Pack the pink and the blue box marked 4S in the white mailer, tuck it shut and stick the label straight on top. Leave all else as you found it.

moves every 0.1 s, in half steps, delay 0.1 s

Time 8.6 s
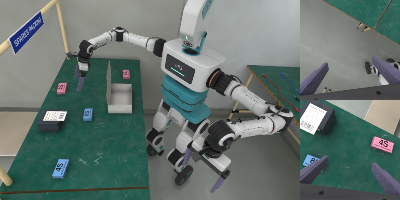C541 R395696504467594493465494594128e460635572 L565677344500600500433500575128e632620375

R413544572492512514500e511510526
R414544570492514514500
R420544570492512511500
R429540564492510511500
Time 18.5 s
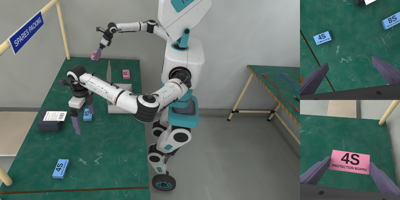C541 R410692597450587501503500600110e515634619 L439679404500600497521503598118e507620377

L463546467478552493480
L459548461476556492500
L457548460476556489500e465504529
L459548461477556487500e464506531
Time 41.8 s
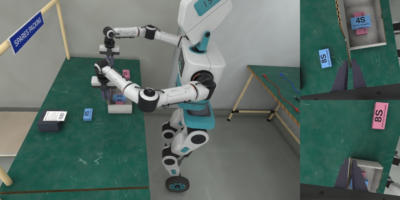C541 R446690546500600500600500508010e511631583 L452693467498598522600500509012e510632402

L500500500500500500497
R500500500500500500497
L500500500500500500497
hold
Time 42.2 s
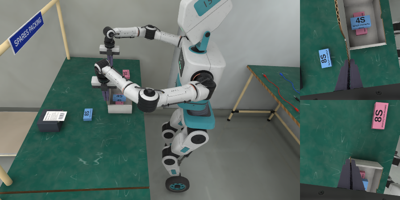C541 R446690546500600500600500508002e511631583 L453693467498598522600500509003e510632402

R500500500500502500500
R503500500500508500500 L503500500500492500500
R507500500500516500506 L507500500500484500500
R511500498500528500500 L513500502500472500506
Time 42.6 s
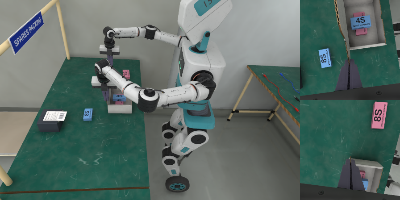C541 R446690546500600500600500506002e511631583 L453693467498598522599500511002e510632402

R516500499500536500500 L518500503500464500500
R518500496500542500500 L520500507500458500500
R521500496500546500500 L520500510501454498500
R519500494501548498500 L522500511501454498500
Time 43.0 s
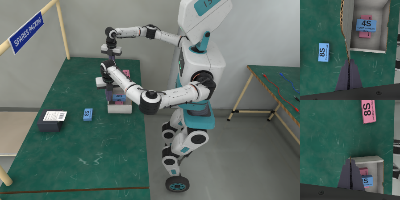C541 R449690546499600500598501481002e512631587 L456693467492597521593501536002e512632398

R519500492500548497500 L520500513501454498500
R518500489501548498500 L518500516501452498500e499484504
R518500489500548500500 L517500518500452500500
R517500488500548500500 L516500519500452500500
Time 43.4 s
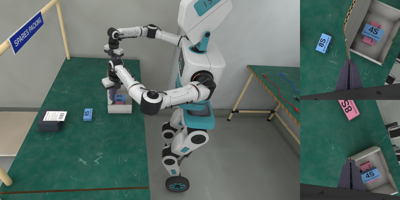C541 R453690545500600500585500447002e513631589 L460693470485597517575500566002e513630397

R514500485500548497500 L513500520501452498500
R513500482500548497500 L511500521501452498500
R513500482500548500500 L511500521500452500500
R512500481500546500500 L509500522500454500500
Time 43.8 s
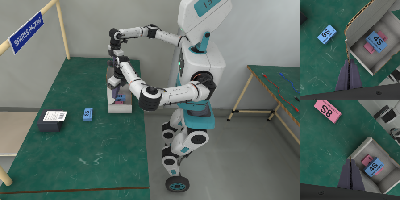C541 R456690542500600500560500420002e514632590 L463693474480597510546500589002e511628400

R510500480500546500500 L506500522500454500500
R510500480500546500500 L506500522502454501500
R509502482499542502500 L504502521500458503500
R509504484498534506500 L507504518500466507500e491490526
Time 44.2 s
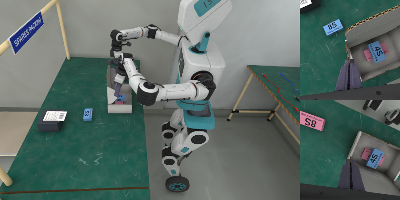C541 R459690538499600500529500404002e513632589 L465693479477597503512500599002e508627407

R511506488496528512500 L509506514500472513500e494490518
R515510494497520518500 L513510512501482518500e498494506
R518514496497512520500 L516514509500488523500
R520516500496506525500 L516516505498494526500
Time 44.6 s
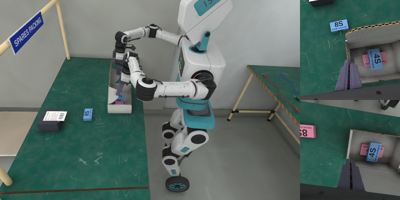C541 R461692535490599499507500400002e515632593 L467694482468595497491500600002e507625411

R520518503497502528500 L516520502497498528500
R520522503497500530500 L519522502497500530500
R522524501499500532500 L519524502496500532500
R520524503497500533500 L517526500496500532500
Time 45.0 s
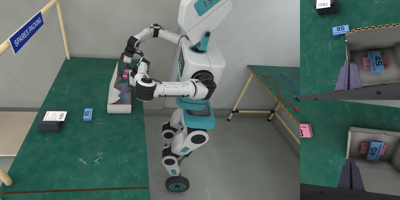C541 R466696535465594497505499400002e523636606 L471699483445583494488499599002e506627414

R519526502497500530500 L514526501499500532500
R516526502497500530500e520520523 L512526501497500530500e487524538
R513524500498500529500 L510524500498500529500e490528543
R510520500497500523500 L509522502498500526500e490528540
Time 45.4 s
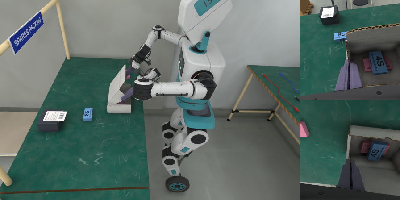C541 R470702536443582495505498400002e528641611 L474704483426567493489498599002e503633421

R507518500498500519500 L506518502497500520500
R504510501499500512500 L503510502499500512500
L502506501
hold
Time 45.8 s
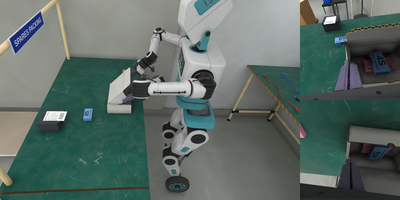C541 R472705536433574494505497400002e530644613 L475707483418557492489498599002e502637426

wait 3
R498498499
L500500500
hold
R500498500
hold
R500498500500500500511
hold
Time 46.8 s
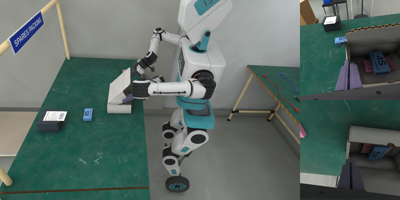C541 R471705536433574495506498400002e530644613 L475707483419558492489498599002e502637426

hold
hold
hold
hold
R504500501500500497500
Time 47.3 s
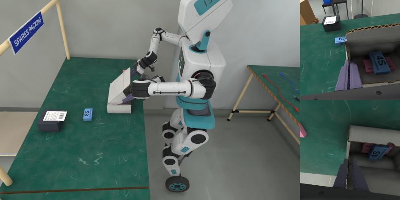C541 R471704536433574495506498400013e530644613 L475707483419558492489498599002e502637426

R525498504502498487500
R544490505507496475500
R550470503506496469500
R548450496505498471500
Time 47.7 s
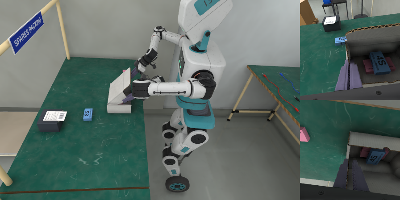C541 R478703536443582495507500400013e530641613 L475707483419558493489498599002e502637426

R543436490503498472500
R538428483503500472500
R529424475503500472500
R521424463502500474500e468446453
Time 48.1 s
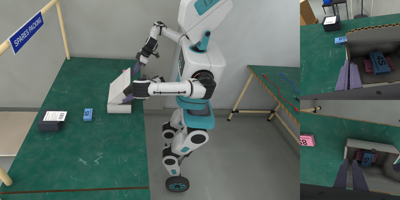C541 R487688534461592497508500400013e528632610 L475707483419558493489498599002e502637426

R509426452502500474500
R500430447501500476500
R487452448502500481500
R476476452501500486500
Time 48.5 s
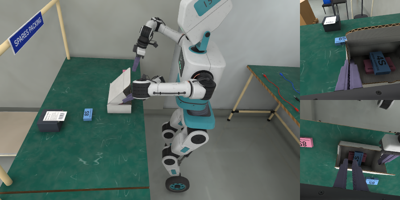C541 R488672523479598498508500400013e520621598 L475707483419558492489498599002e502637426

R464502458500500490500
R455522463501500496500
R463530472501500498500
R483528480498500499500
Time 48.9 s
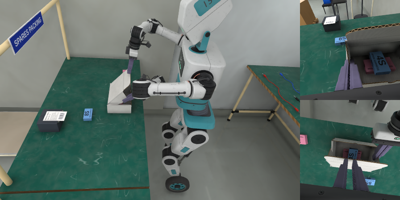C541 R480674514486599499508500400013e514620586 L475707483419558492489498599002e502637426

R502530491
R516532499
R520534503
R519538502
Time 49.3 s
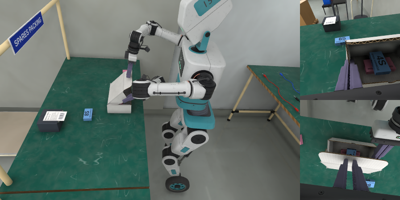C541 R481680512486599498508499400013e512623584 L476707483418557493490498599002e502637426

R520540503501500498500
R523538503
R519524502500500497500
R509504502496500495500
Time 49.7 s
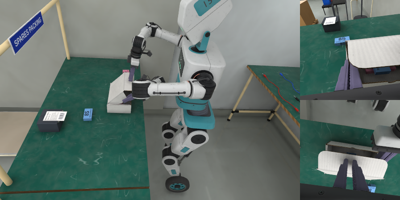C541 R484687513485599499508500400013e512627586 L476708483418557493490498599002e502637426

R494476498492498494500
R476454495488498493500
R453466489483500492500
R434492485480498490500
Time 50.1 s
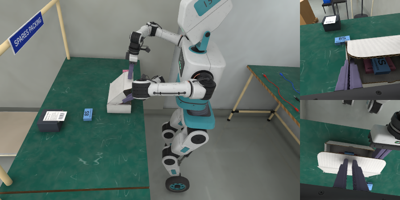C541 R481680512490599492509492401013e513626587 L475707483419558493489498599002e502637426

R428516483476498489500
R429532481476498489500
R434546480478500493500
R439556481476500495500
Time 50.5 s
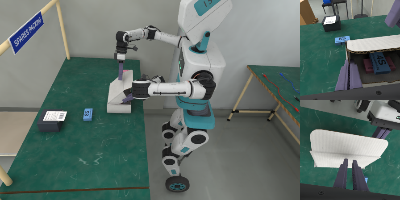C541 R466685508499597475509475404013e511632585 L475707483419558493489498599002e502637426

R445558483476500495500
R451556485479500494500
R477542490
R502524497
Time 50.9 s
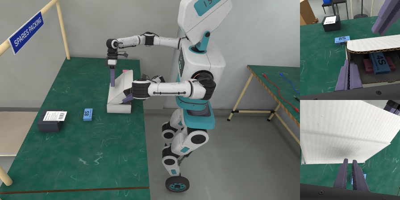C541 R455697505504592460507460409013e510642580 L475707483419558493489498599002e502637426

R510508500499500502500
hold
hold
hold
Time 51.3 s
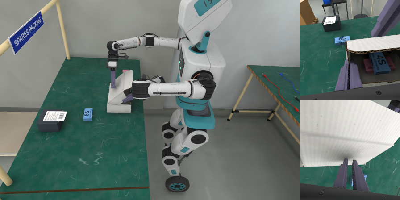C541 R456699505504591459508459409013e511644581 L475707483419558493489498599002e502637426

L500500500500500500521
hold
hold
hold
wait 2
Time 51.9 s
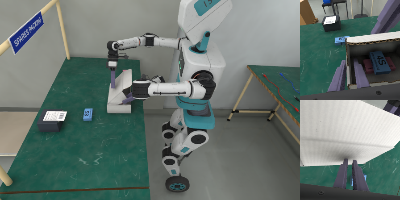C541 R456699505503591459508459409013e511644581 L475707483419558493489498599023e502637426

R500502500 L510500500500500490500
L528496499502502471500
Re500500500 L542492501503504457500e509468459
L548490506503504450500e510464460
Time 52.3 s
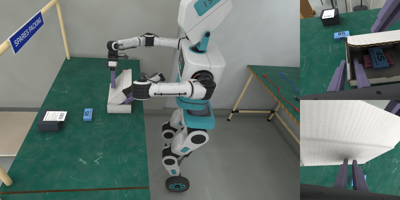C541 R456699505504591459508459409013e511644581 L479707483428569494490499599023e503635423

L551486516507506448500
L553482523515506446500
L554478528519506444500
L553474533519504444500
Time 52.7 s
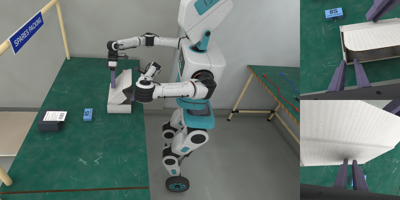C541 R456699505504591459508459409013e511644581 L491703487460592503493494600023e506630413

R502504501 L548472539521504443500
R506506499 L539472545522502444500
R510510500 L526474552522500444500
R512514501 L513474562522498444500
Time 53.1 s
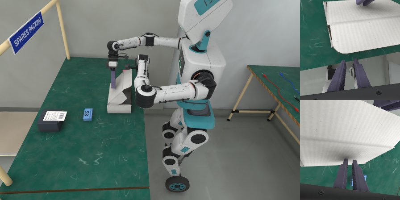C541 R457700505503591459508459409013e511644582 L500697496501598519490482598023e507632408

R509514502500500500500 L505474566524496445500
R507512500 L503474565524496445500
R504510501 L497482550518496456500
L485496529511496476500
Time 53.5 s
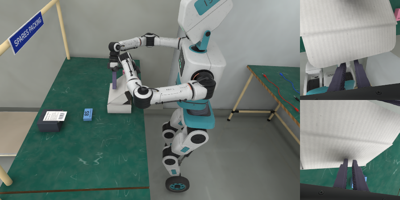C541 R458701505503591459508459409013e511645583 L501691510539585535478472593023e505641416

R503508500 L484512511505498494500
L492524501502500504500
L493530500498500509500
L490534500499500512500
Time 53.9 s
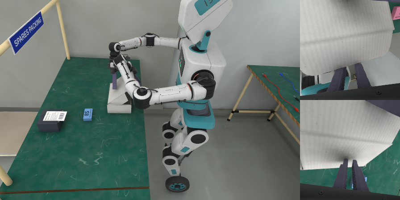C541 R459701505503591459508459409013e512645583 L500694512543582538476470592023e504645420

L486536499499500512500
L481534498498498513500e502500491
L477532497498498516500e500496493
L472532497500500517500e501502496
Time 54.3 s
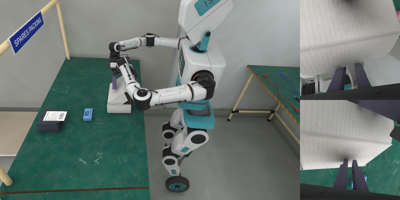C541 R458701505502591459508459409013e511645583 L499700512535586537478469593023e504646419

L470530497500500517500e501500496
L468528496498500519500
R506510502 L465522496498500519500
L464520495498500519500
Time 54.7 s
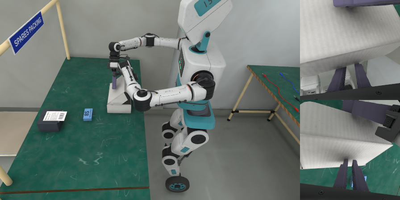C541 R458701505502591459508459409013e511646583 L494707512525590536482467593023e505646418

L462518497499500522500
L461514495499500522500
L468508496498500516500
L480502497
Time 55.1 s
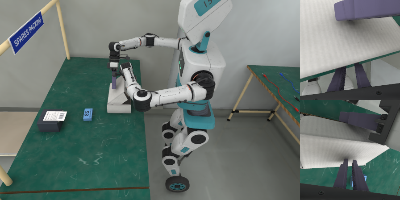C541 R458701505502591459508459409013e511646584 L487711511512593535487466593023e505646417

L490498497499500504500
L494496498
hold
hold
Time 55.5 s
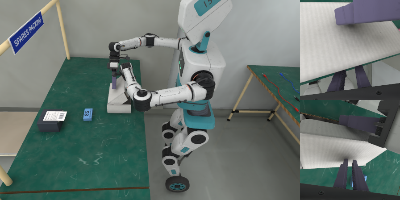C541 R458701505502591459508459409013e512646584 L487711511511593535487466593023e505646417

R509514502 L493498500499500504500
R510518503 L492496501500500507500
R513520502 L492496501499500512500
R513520502 L493496500498500516500
R513522502 L494496498498500519500
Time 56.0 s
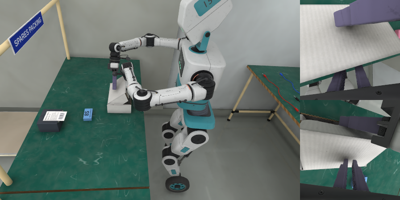C541 R459702505502591459508459409013e512646584 L486711512507593535489466593023e505645417

R513524502 L494498498498500519500
R512526501 L494498498500500520500
R509526502 L496496499499500522500
R509524502 L497496498498500519500
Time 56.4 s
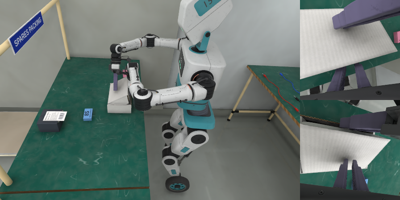C541 R460704505502591459508459409013e512648585 L486711512495594534494466594023e505644415

R504522501 L500498500500500517500e500482497
R503518502 L506496499500498517500
R503518502 L514492498498498516500
R502516501 L522488497499500514500
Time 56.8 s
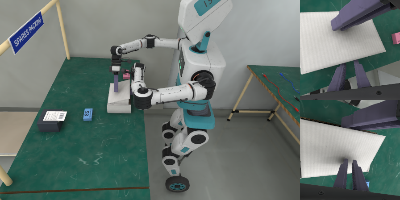C541 R461707505503591459507459409013e513649585 L487710512483593533498466594023e505641415

R502516501 L531486499499502512500
R503518502 L532482497498502509500
R506522502 L522478491497506510500
R509522502 L485478471497518520500
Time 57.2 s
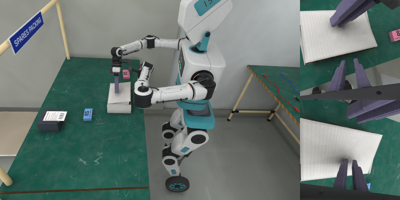C541 R462710505503591459507459409013e513651586 L494707511474591532502467594023e505638414

R512522501 L449482449493532532500
R510518500 L426482432490542543500
R509516502 L414482425487544548500e542482414
L410480424484542548500e545482424
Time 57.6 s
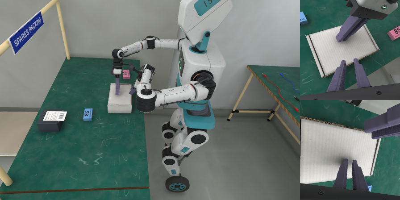C541 R463713506502591459508459409013e514652587 L485703501462585535528475592023e509635403

R509508502 L410480424481542548500e549486429
R508488503 L409482421477540550500e550488435
R504462505505500496500 L408484420474536551500e547498445
R491428521517500500500 L405484420473532549500e542502454
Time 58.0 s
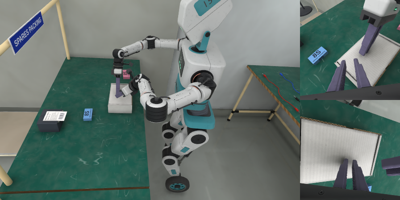C541 R464712506503591459508459409013e514651588 L465699484444573539561504579023e520632387

R485410539530500503500 L405490420472530547500e535506467
R480400550538500503500e483408462 L404498425475526543500e524508475
R479404551540500503500e485412456 L402508428475520539500
R481414546536500502500e491426456 L401524432471520541500
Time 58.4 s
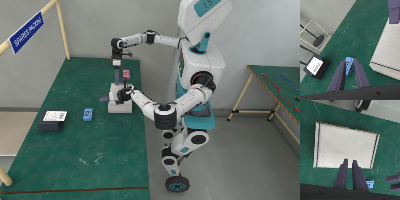C541 R461694513502598478508478403013e511637583 L444696467430558541569541559023e528633379

R488440536529500502500 L403536439468520546500
R491462521517500500500 L405540446465518549500
R494482511507500500500 L410540450464516551500
R496494505503500500500 L425536456466514545500
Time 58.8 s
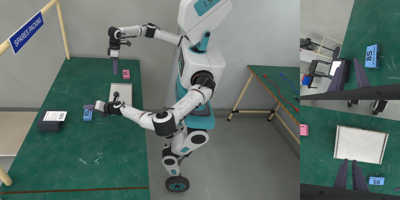C541 R458679521500600499508499400013e509625576 L422703454419543541557574535023e527644379

L439528464469508537500
L446520472475506533500
L456518479478504529500
L468520476483500522500
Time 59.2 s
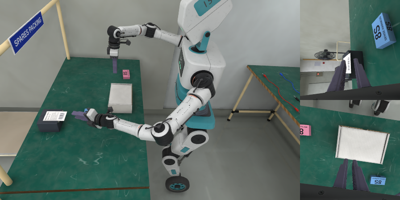C541 R458679522500600500508500400013e509624575 L408709446413527540534594510023e529666385

L482514484490498513500
L494508491
hold
hold
